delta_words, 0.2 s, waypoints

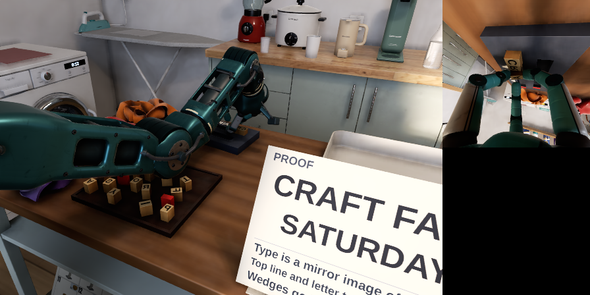R 36 356 823, -31 81 50, -91 -11 -40, 19, tips 0 -19 152, 18 10 152, -12 7 150. Base. Camera 406, 1 47 88, 100 -2 0

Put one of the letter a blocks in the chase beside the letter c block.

R left 2 down 2 near 3 close 14t500505498i494497497m500500500 B500500500
